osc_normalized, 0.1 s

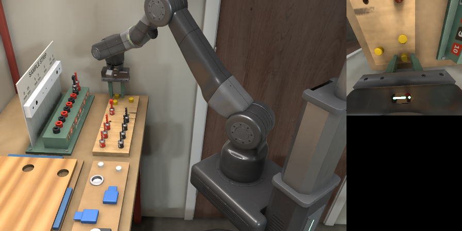R 665 136 887, 0 -1 -100, 60 80 0, 36. Camera -431 684 1615, 65 -51 -56, -59 -81 5

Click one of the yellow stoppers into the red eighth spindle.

[0.000, 0.000, 0.000, 0.000, 0.000, 0.000, 1.00]
